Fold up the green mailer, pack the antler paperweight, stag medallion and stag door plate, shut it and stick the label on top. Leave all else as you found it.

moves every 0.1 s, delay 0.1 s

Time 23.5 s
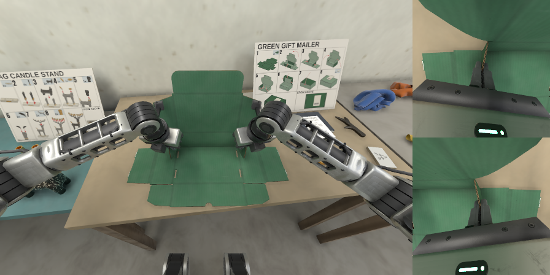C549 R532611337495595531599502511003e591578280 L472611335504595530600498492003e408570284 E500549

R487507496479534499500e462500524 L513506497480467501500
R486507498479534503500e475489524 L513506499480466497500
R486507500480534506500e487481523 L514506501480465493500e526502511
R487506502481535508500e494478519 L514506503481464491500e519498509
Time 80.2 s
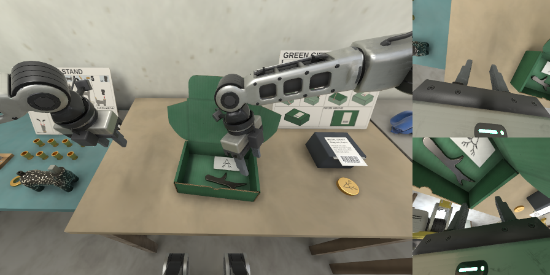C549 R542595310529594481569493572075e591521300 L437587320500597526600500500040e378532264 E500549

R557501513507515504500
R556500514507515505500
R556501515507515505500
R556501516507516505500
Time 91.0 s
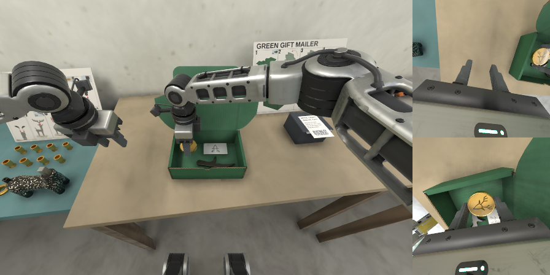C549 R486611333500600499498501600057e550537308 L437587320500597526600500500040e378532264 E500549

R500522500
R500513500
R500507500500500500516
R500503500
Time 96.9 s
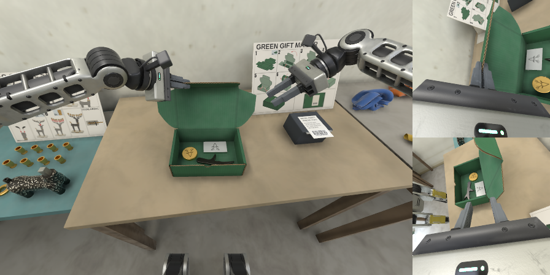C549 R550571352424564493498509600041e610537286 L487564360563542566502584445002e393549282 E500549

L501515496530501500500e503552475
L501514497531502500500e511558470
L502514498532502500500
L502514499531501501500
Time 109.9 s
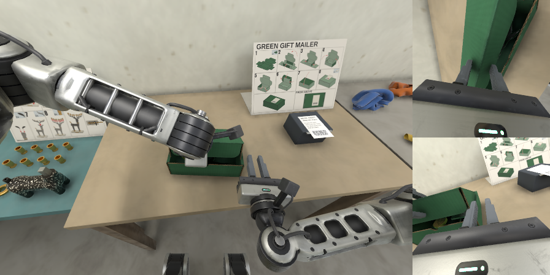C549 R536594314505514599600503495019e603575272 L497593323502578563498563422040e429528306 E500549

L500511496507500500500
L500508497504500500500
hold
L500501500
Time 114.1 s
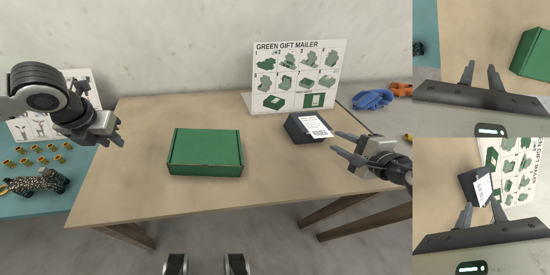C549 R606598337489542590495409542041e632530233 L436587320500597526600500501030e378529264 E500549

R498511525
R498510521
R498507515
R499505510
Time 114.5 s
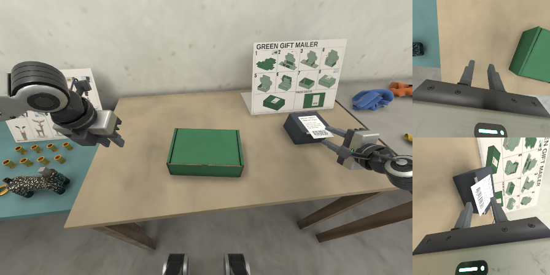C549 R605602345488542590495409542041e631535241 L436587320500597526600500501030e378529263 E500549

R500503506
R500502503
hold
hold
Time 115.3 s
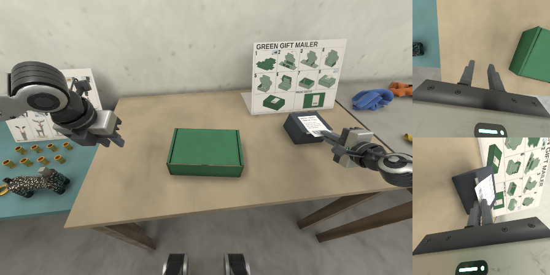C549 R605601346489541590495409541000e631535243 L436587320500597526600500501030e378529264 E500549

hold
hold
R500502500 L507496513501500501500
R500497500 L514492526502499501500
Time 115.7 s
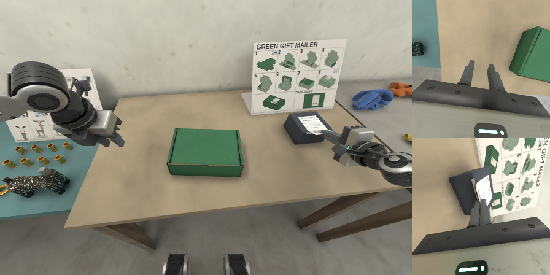C549 R605601346489542590495409541000e631535242 L438586324499596527600501501030e379529265 E500549

R500490500 L522489540
R500482500 L526488549502498500500e529493542
R500478499 L529488555503498500500e535492544
R500473500 L530489557503498500500e539493541
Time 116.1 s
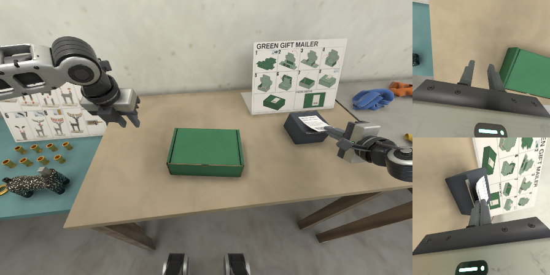C549 R605594346489542590495409542000e632533239 L447581342498596529600501503030e390526283 E500549

R500469500 L530490556503499500500
R496468500 L528491553504499500500
R477478501 L523493544504499500500
R456491503 L517496534503499499500
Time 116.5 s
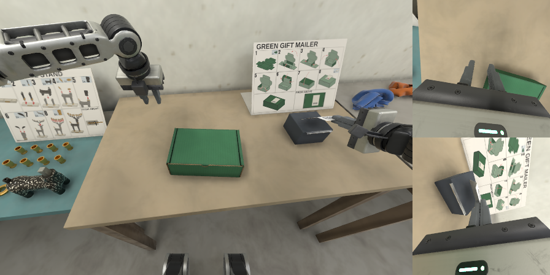C549 R599583346488542590495409542000e632530235 L460578365498594533600501505030e407525297 E500549

R442497504 L509499519
R438496503500501500500 L503500507
R436494502e493515541 L500500501501500500500
R436494502500501500500
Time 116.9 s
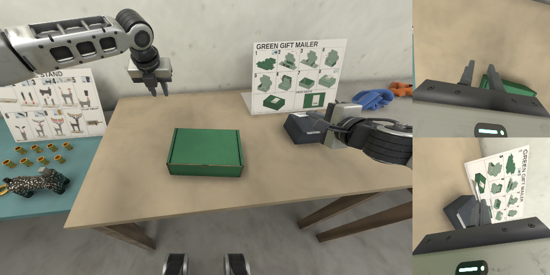C549 R576581347489543590495409542000e630536249 L461578368498594534600500506030e411526299 E500549

R437494503
R436495503500502500500
R436494503e468519559
R437494503e460517557
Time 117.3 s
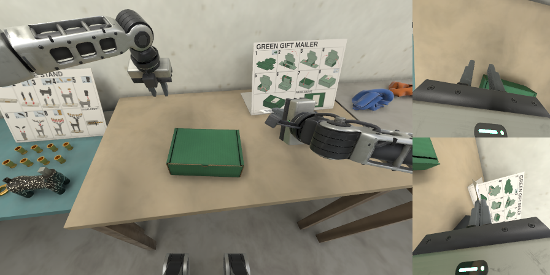C549 R548579348491542590496409542000e620544272 L461578368498594534600500506030e411526299 E500549

R437494503500501500500e454515554
R436493503e445513551
R436494503500501500500
R437494503500501500500
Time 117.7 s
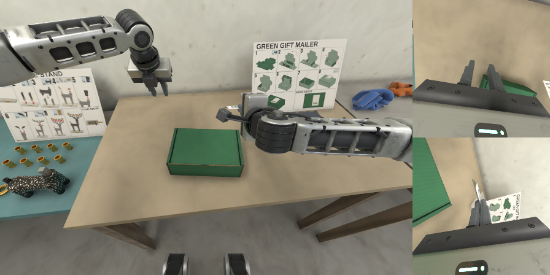C549 R518576350493542590497409542000e598550294 L461578368498594534600500506030e411526299 E500549

R438494503500501500500
R441494503500501500500e439504523
R451495504e449499516
R464496504
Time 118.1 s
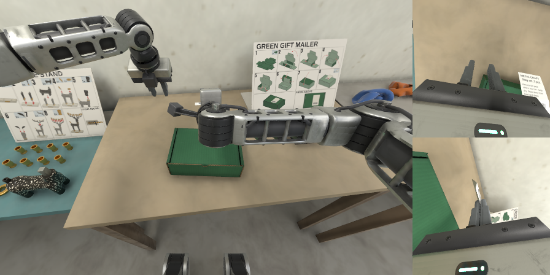C549 R495573351494542590497409542000e573552304 L461578368498594534600500506030e411525299 E500549

R481498503500500500500
R493499501
hold
hold
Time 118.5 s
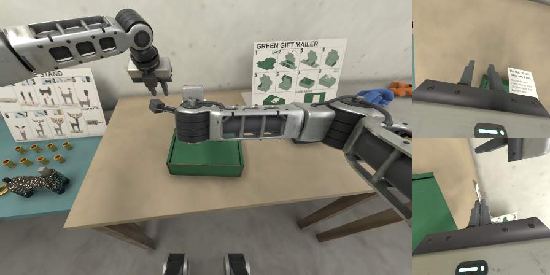C549 R492573352494542590497409542000e567552305 L461577368498594534600500506030e411525299 E500549

B499500499
B490500494
B475500486
B460501477
R501498497 L502497497 B453501473
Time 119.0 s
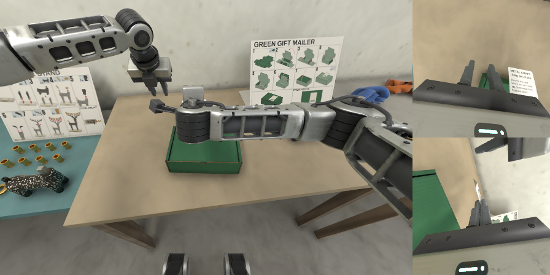C549 R492573351494543590497410542000e567552304 L461578368498594534600500506030e411525299 E500549

L501499499 B454501474
R500501501500501500500 B465501480
L499501501 B482501489
hold
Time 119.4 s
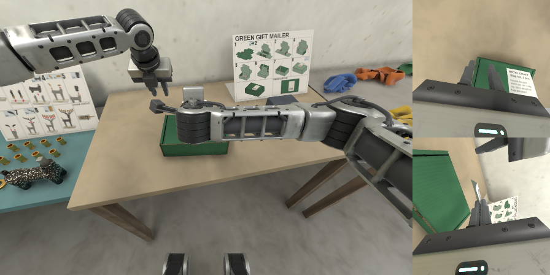C549 R492573352495542591498409542000e567552305 L461577369498594534600500506030e411526300 E500549

hold
hold
L500499499
hold
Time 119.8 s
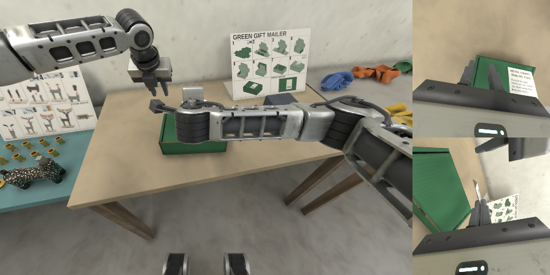C549 R492573352495542590498409542000e567552305 L461577368498594534600500506030e411525299 E500549

hold
R500509500
R500518500
R500522500
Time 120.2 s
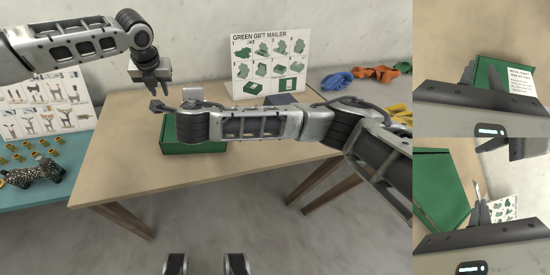C549 R492577352495542590497409542000e567554304 L461577368498594534600500506030e411525299 E500549

R500521500 L502502500
R499522499 L514509501
R499521499 L528517501
R501520497501499500500 L535521501
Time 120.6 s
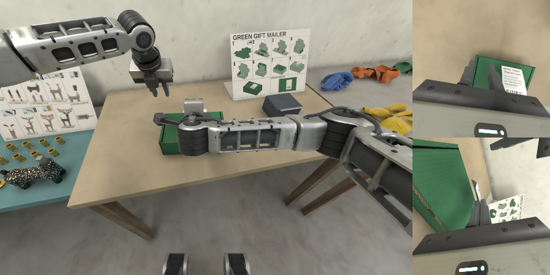C549 R492585351495542590497409542000e567559302 L465580369498594534600500506030e415527301 E500549

R501517494502499500500 L535521502
R500516492504500500500 L534521502
R500515492506500501500 L533521501
R501516493508500501500e498509496 L529521501e526508506
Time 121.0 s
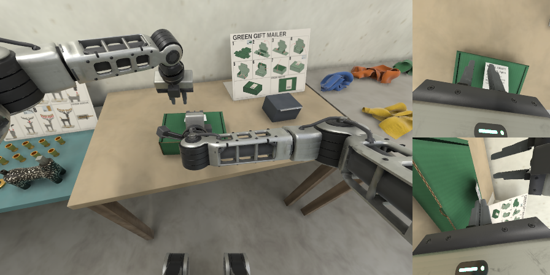C549 R492593348494537593498407537000e567563300 L482590369498594534600500506030e427532305 E500549

R501515495510500501500 L524520501
R500515496511500500500 L519519501
R499515496510500500500 L514519501
R499510497506500501500 L508516501
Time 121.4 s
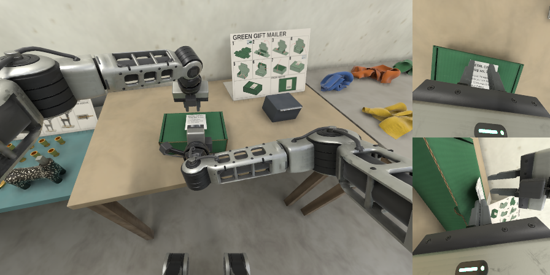C549 R492599347494524597498403524000e565568298 L490597370498594534600500506030e435536307 E500549

L503513500
L500509499
R501500500500500500512 L500506500
hold
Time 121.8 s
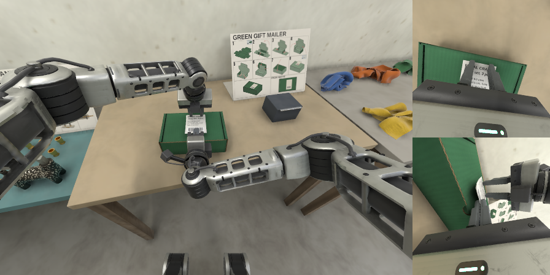C549 R492600346494520598499402520012e565569298 L491602370498594534600500506030e436538307 E500549

hold
hold
hold
R500501500
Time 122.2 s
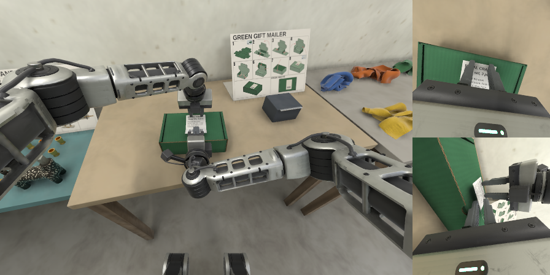C549 R492600346494520598499402520012e565568298 L491602370498594534600500506030e436538307 E500549

hold
hold
R501499492
R501498484
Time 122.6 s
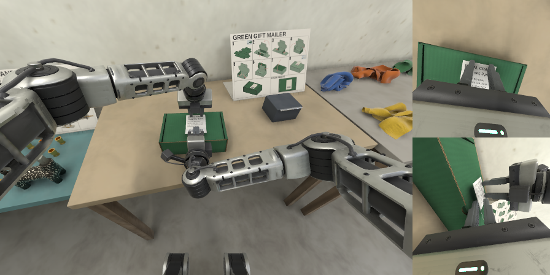C549 R492600345494520598499402520012e565569298 L491602370498594534600500506030e436538307 E500549

R501497479
R501497480
R501504481499500500500
R501512483498500499500e498506496
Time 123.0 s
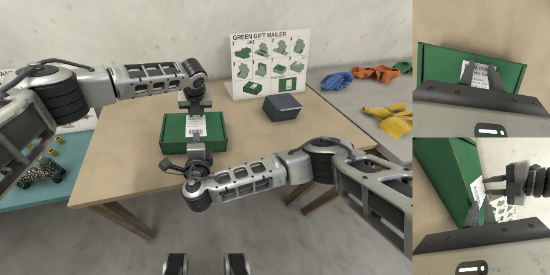C549 R493600335494522597499402522013e565571296 L491602370498594534600500506030e436538307 E500549

R501520488497500500500e497507496
R500523495496500500500
R500518503
R500509509 L500502500
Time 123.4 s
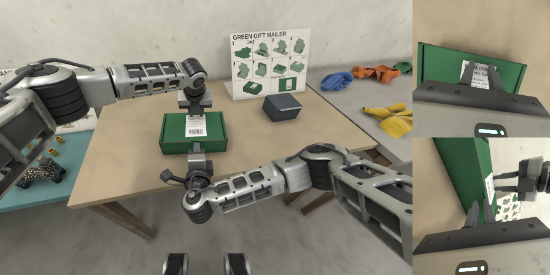C549 R493608334494526596498403526013e565574294 L491602370498594534600500506030e436538307 E500549

R500503507 L500503495
L500504488
L501504482
L501505479e492499499
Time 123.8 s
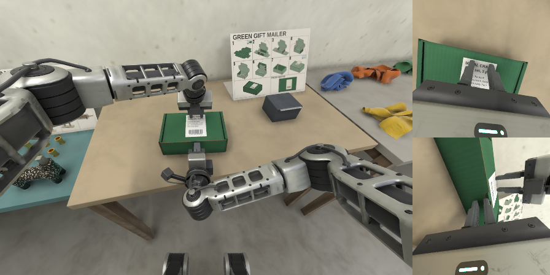C549 R493608335494526596498403526012e565574294 L491602366498594535600500506030e434538307 E500549

R500500502 L501505477e492498499
L501505476e490498498
L501505476
L501505477
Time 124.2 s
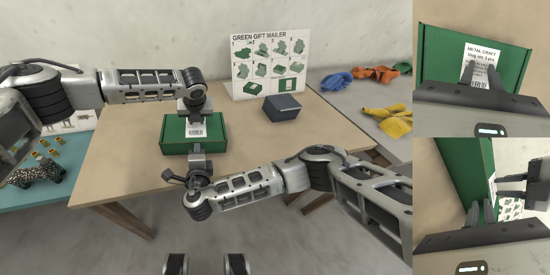C549 R493609335494526596498403526012e565574294 L492603357498593536600500506030e430537306 E500549

L500505477
L500505476
L501505476
L501505477
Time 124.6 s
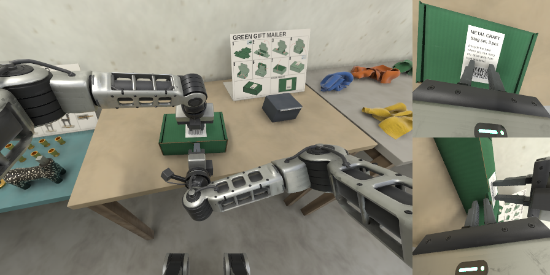C549 R493609335494526596498403526012e565574294 L492603350498593536600500506030e427537305 E500549

L501505484
hold
hold
hold
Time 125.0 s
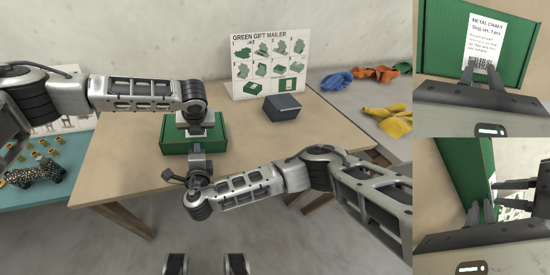C549 R493609335494526596498403526012e565574294 L492603347498593536600500506030e426538305 E500549

R501497494 L500492497
R505493487 L498480497
R518488488 L488471500e489483498
R531483495e515495500 L478472500e479481494
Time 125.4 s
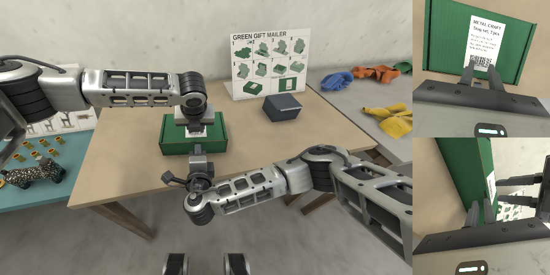C549 R496606331494526596498403526013e568573294 L491596346498594534600500506030e424534305 E500549

R538481500e537483502 L467476501
R540481502499500500540 L460480500
R540480502500500500540 L457481500
R539481502500500500527 L457483500500500500530
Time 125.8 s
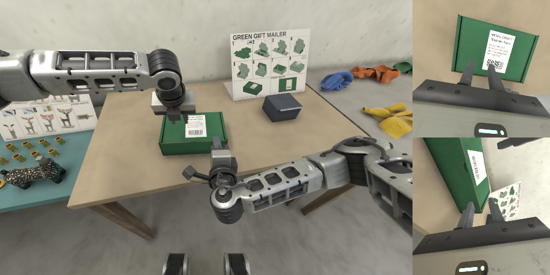C549 R515597332494526596498403526060e585566294 L472586346498594534600500506030e410528298 E500549

R539480503e540477490 L457483501
R539480503e539474488 L457483501
R539481502e539475483 L457483500
R537482502e537477479 L460484500
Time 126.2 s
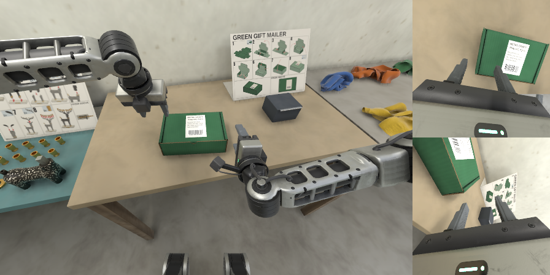C549 R530589333494526596499404526060e602555288 L456579346499594535600499506060e396525288 E500549

R523488501e523484486 L475489500
R508496501
hold
hold
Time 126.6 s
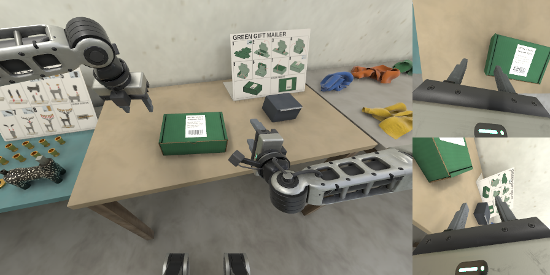C549 R536586333494526596498404526060e608551284 L450577346499594534600499506060e392525284 E500549

hold
hold
R500500500
hold
